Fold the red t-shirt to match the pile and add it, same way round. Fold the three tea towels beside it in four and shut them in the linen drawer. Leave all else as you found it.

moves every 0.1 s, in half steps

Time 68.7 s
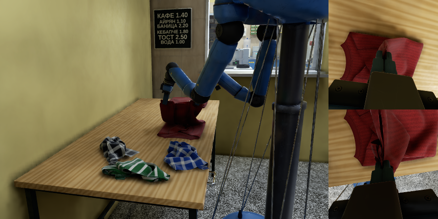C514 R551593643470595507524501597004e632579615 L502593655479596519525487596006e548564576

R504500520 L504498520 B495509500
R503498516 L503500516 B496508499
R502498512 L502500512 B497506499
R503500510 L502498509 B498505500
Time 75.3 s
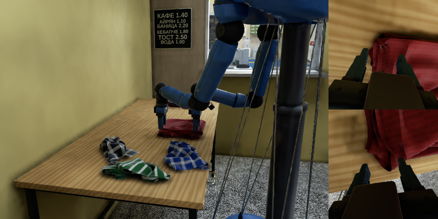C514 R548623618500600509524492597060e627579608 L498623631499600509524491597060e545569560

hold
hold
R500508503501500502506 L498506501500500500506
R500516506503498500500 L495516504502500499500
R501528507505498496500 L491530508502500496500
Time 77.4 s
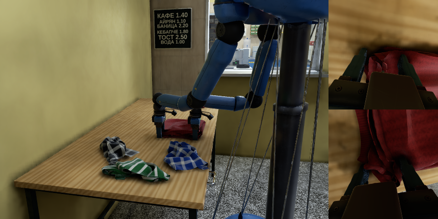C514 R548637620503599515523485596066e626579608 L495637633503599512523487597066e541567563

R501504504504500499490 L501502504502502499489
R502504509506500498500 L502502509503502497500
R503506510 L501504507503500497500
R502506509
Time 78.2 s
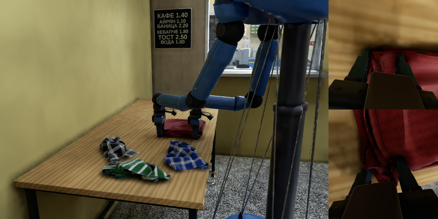C514 R548637621503598518522482596054e626579608 L496637634504599514523485596055e541567563

hold
R502504509504500499490 L500504506503500500490
R503504513507500496500 L501502510507500499500
R502504509506500498500 L501504510
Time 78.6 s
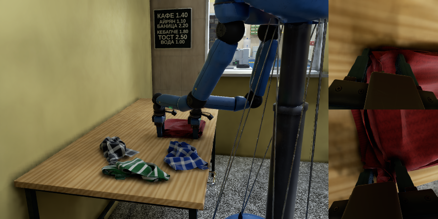C514 R548637622504598520522479595044e625579608 L496637635504598517523482596050e541567562

L501504507
L501504504500500500497
hold
hold
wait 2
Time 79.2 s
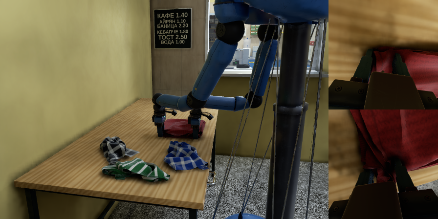C514 R548637622504598520522479595044e625579608 L496637635504598518523482596042e541567562

R502506512507502499490 L500504506504500499490
R503506516512502498500 L501504510509500498500
R502506514509500498500 L502504506
L500504503
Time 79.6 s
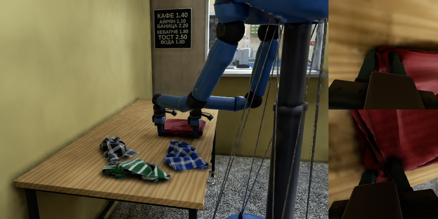C514 R548637624505597524522475594035e625578608 L496637636505597522522477595033e542567561

R501506507503500500497
hold
hold
hold
hold
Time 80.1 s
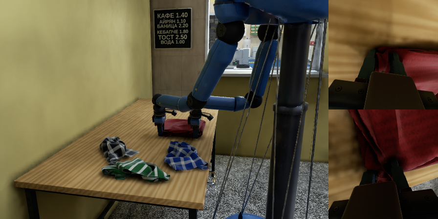C514 R548637624505597525522475594033e625578608 L496637636505597522522477595033e542567561

R502506509502500499490 L501504507502500499490
R503508513504500499500 L502506512
R502506509504500499497 L501506510503500500500
hold
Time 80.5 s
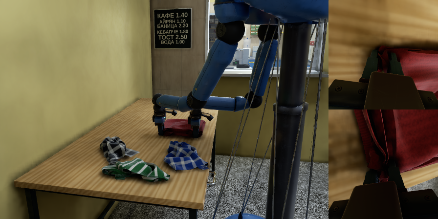C514 R549637625506596527522472593023e625578608 L497637638505597524522475594024e541567562

L500506500499500498497
hold
hold
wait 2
R502506506500500500490 L500506503498500501490
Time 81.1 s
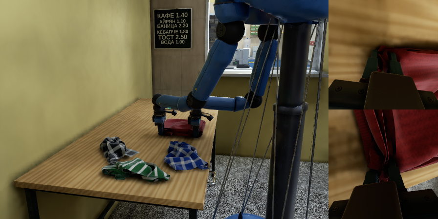C514 R549637625506596527522472593023e625578608 L497637638506597524522475594023e541567562

R502506506500500500490 L501506504498500501490
R502506506499500498490 L501508504499500498491
R502504506 L501508504499500498491
L501510502497500500493
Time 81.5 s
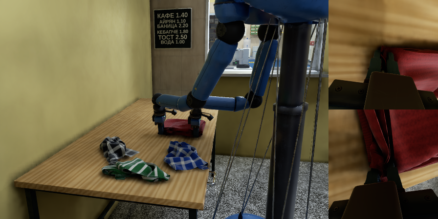C514 R549637626506596528522472593017e625578608 L497636639506597524522475594013e541567562

R501508502497500500491 L501510502497500500493
R501508502497500500491 L502510499497500500494
R503508500499500498493 L502510499500500500494
R502508499499500498493 L502512499500500500494
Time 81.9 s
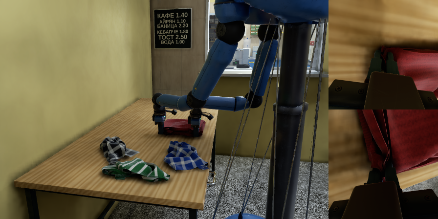C514 R549636627506596528522472593012e625578608 L497636639506597524523475594012e541567563

R502510499497500500494
hold
hold
hold
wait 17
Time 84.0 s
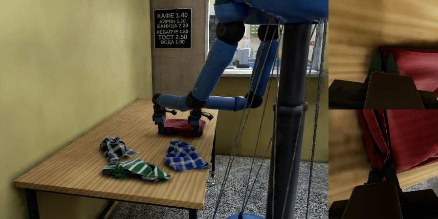C514 R549636627505596528522472593012e625579608 L497636639505597525523475594012e541567562

R502506499 L502508499
R502504499497500500500 L502504499
R502496499497500503500 L502498499
R502486499 L502488499498500501500
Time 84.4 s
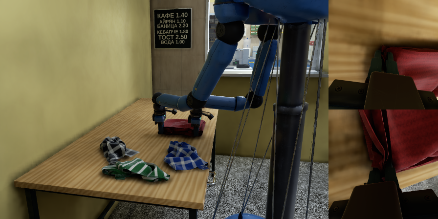C514 R549635627504596527523473594011e626579608 L497635639505597524523475594011e541567562

R500478500497500503500 L501478502
R500470500498500504500 L501470502500498503500
R501462502499498508500 L500462503501498507500
R503456503501498510500 L500456503502498509500
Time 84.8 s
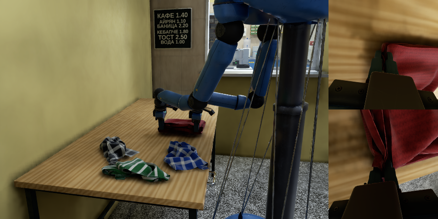C514 R549628627499597526523475594010e628579608 L497628640502597524523476594010e543568561

R502452506502498512500 L501450504502500509500
R502448509502498512500 L502446509502500509500
R503444510501500510500 L502444512502498509500
R503444510502500509500 L502446512502498509500
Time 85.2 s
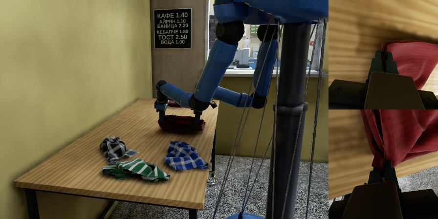C514 R550616629491596527524476594010e632579608 L497616642495596526524476594010e545569561

R502456509502500506500 L501456507501500507500
R501472504501500504500 L501472504501500504500
R501486502 L500486503
hold
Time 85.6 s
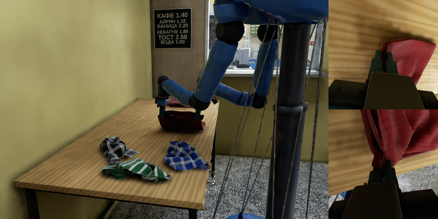C514 R550610630488595527525476594010e633579608 L498610642492596526524476594010e546569561

hold
hold
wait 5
R500496500 L500496500
R500484500e500486500 L500484500e500486500
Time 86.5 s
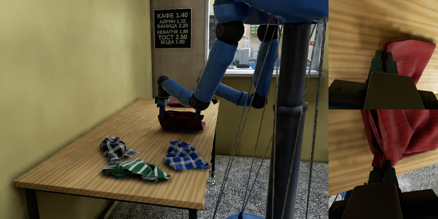C514 R550610630489595527525476594010e632579608 L497610642492596526524476594010e546569561

R500468500e502468499 L500470500e500468500
R502456499e500458500 L502456499e500458500
R502448499e497458500 L502448499e500458500
R502450499e497458500 L500450500e498458501
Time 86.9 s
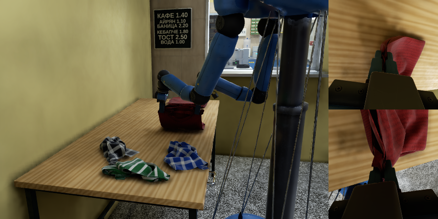C514 R550601630488595527525476594010e632571608 L498601642492596527524476594010e546561562

R500458500e500460500 L500458500e500458500
R500460500e500460500 L500462500e500460500
R500460500e500460500 L500462500e500460500
R500458500e500460500 L500458500e500460500
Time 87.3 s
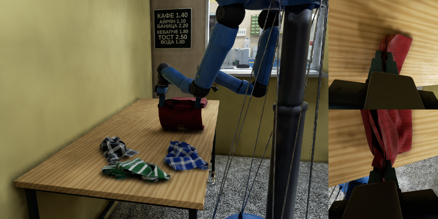C514 R550592630489595527525476594010e632562608 L498592643492596526524476594010e545552562

R502460499e502460499 L500458500e500460500
R502468499e504460499 L500468500e502460499
R502484499e506472500 L502484499e502472496
hold
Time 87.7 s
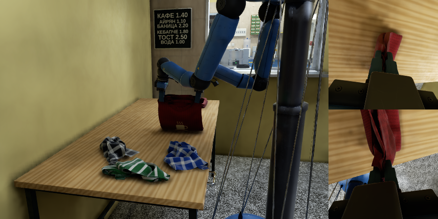C514 R550585630489595527525476594010e632554608 L498585642492596526524476594010e546544561

R500500500
hold
L497498500
hold
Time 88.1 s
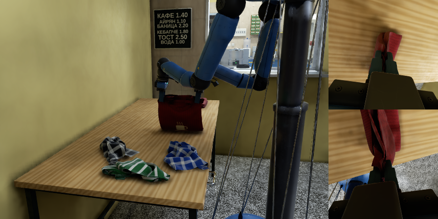C514 R550586630489595527525476594010e633554608 L498585642492596526524476594010e546544561

L500498500
hold
R501488502500498503500 L503490503501498502500
R501476504501496507500 L501476507504498505500
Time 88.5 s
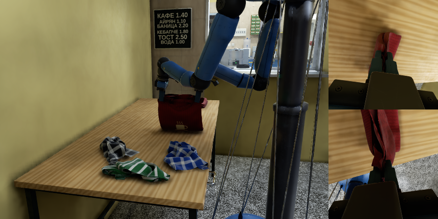C514 R550584630487595527524477594010e633554608 L498584643491596527524476594010e546544561

R505458509502496512500 L502458509508496509500
R506442513503494516500 L502442509511494509500
R507432518503492519500 L502432506512494511500
R507428520503490519500 L501428502512492514500
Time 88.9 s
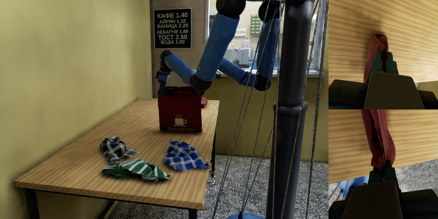C514 R551571634474592528522478595010e636554608 L498571645483592534522470593010e547544561

R511424522504484515500 L502426493512484511500
R512422524508478509500 L502422487513478502500
R514428525508474506500 L505428475513474500500
R514440525508472506500 L507438465513472500500
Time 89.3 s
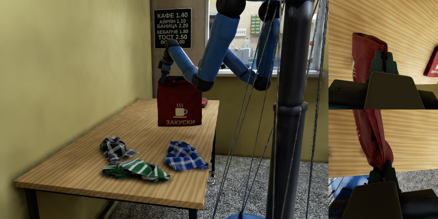C514 R554555639462589526507475596010e636554608 L499555640474588539507462592010e549545560

R512460521508472504500 L510460463510472497500
R511476517510474499500 L512478461509474492500
R509486516510474497500 L513488460509474489500
R507490515510472497500 L515494456510472487500
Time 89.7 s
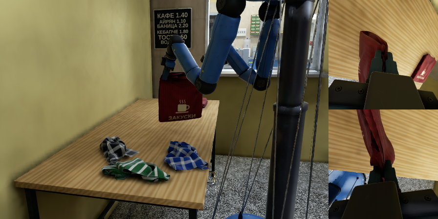C514 R556550643457587524487468594010e635554609 L502550632471587540487455588010e551548555

R505494512510472497500 L518496453510472487500
R506496510510474497500 L521496453510474487500
R505496509510474497500 L522498455510474487500
R504496505512474495500 L524500454508474488500
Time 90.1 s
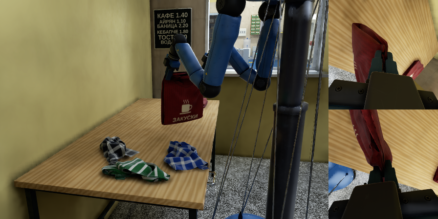C514 R557549645455587521467462586010e635554609 L507549622472587541465451580010e555550548

R500498503513474494500 L522498455508474488500
R498498501513474494500 L523498457507472486500
R496500501512474492500 L526500457507472486500
R494500502512474492500 L528500458508474488500
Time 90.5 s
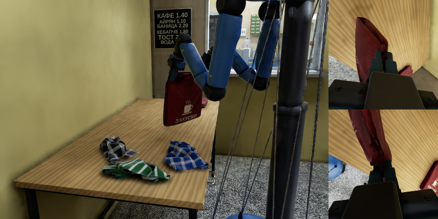C514 R556549646455587521449456574010e635554610 L512549612472587540445451568009e560553541

R491498502513474494500 L528500458508476488500
R491498502513476494500 L529500460507476489500
R493500501510482494500 L522500471504480492500
R496500501506488498500 L514500480503488495500
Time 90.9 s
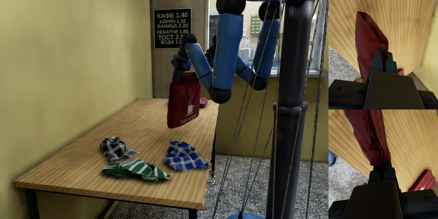C514 R554549646456587521436453561010e632554611 L518549605472587540432453556009e564554534

R498498501 L508498491502494496500
R501498502502498499500
hold
R500500500
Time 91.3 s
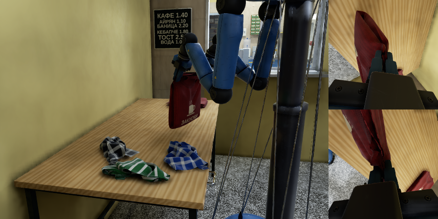C514 R554549646456587521435453559010e632554611 L518549604473588540430454555009e565554533

L499500498
hold
hold
hold
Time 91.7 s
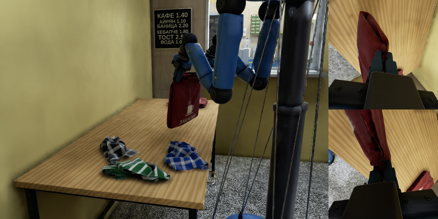C514 R554549646456587521435453559010e632554611 L518549604473588540431453555009e565554533

hold
hold
hold
hold
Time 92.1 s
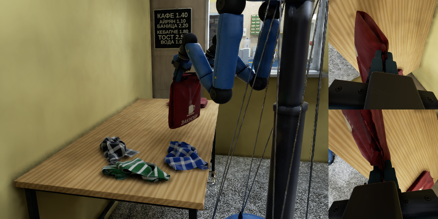C514 R554549646456587521435453560010e632554611 L518549604473588540431453555009e565554533

hold
hold
B500498500
B501495501
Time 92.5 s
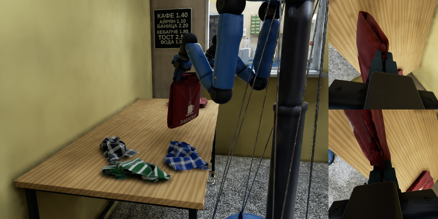C514 R554549646456587521435453559010e632554611 L518549604473588540431453555009e565554533

B502490503
B503486504
B504482505
B505478505
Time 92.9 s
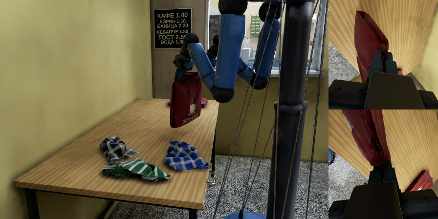C514 R556549651456587520434453559010e634554616 L521549609472588539430453554009e568554538

B505474506
B506470508
B507467509
B508463509
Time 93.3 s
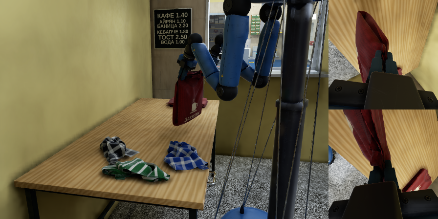C514 R561549662455587519433453557010e639554628 L526549619471588539429453552009e575554548

B508460510
B509457511
B510454512
B510450513
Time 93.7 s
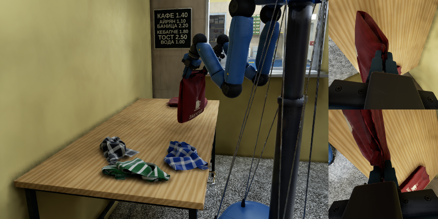C514 R567549678454587517431453555010e646554646 L534549633470588538427453550009e584554564

B511447514
B512444514
B512442515
B512441515
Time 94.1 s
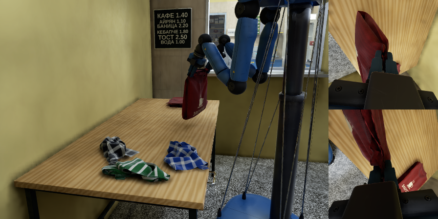C514 R573549698454587515428453551010e654554669 L542549652468588536425453546009e595554584

B513438516
B514436516
B514435517
B514434517
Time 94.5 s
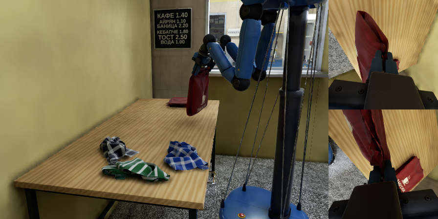C514 R580549721453587513426453548010e661554696 L551549674466588535422453542009e607554608

B514433517
B515431518
B515430518
B515430518
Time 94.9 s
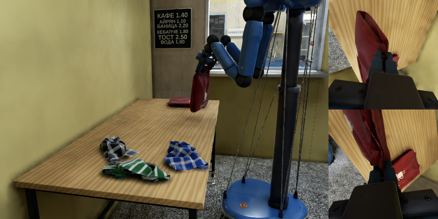C514 R585549746452587510423453544010e668554726 L559549697465588533420453538009e619554635

B515431518
B515431518
B515431518
B515431518
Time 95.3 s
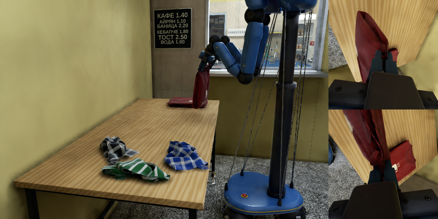C514 R589549772452587508421453539010e673554756 L566549722463588531418453534009e629554663

B515432517
B514434517
B514435517
B513436516
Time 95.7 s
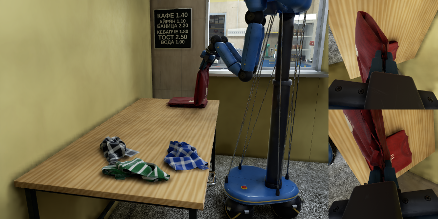C514 R592549797451587505419453535010e676554785 L571549746461588528416453529009e637554690

B513438516
B513440516
B512442515
B511444514
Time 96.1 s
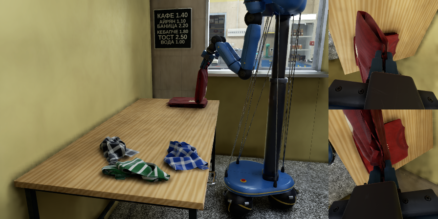C514 R593549819451587503417453531010e678554812 L575549767460588527415453525009e644554715

B511447513
B511450513
B510453512
B509456511
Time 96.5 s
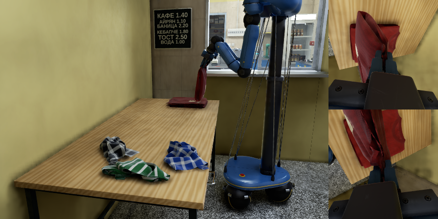C514 R593549838451587501416453528010e679554835 L577549785459588525414453522009e648554736

B508460511
B508463510
B507466509
B506470507
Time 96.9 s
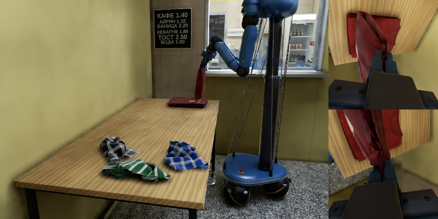C514 R593549851451587499415453525010e678554852 L578549798458588524414453519009e651554752

B505474506
B505478506
B504482505
B503486504
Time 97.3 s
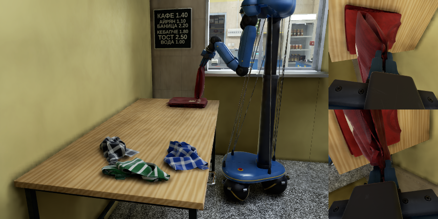C514 R592549859451587499415453524010e678554862 L579549806458588523413453518009e652554762

B502490503
B501494502
hold
hold
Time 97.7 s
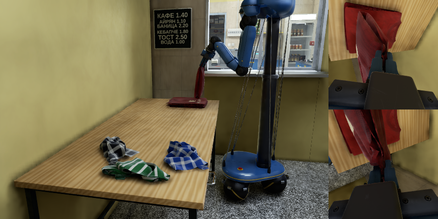C514 R592549861451587498415453524010e678554865 L579549807458588523413453518009e653554765

hold
hold
hold
hold
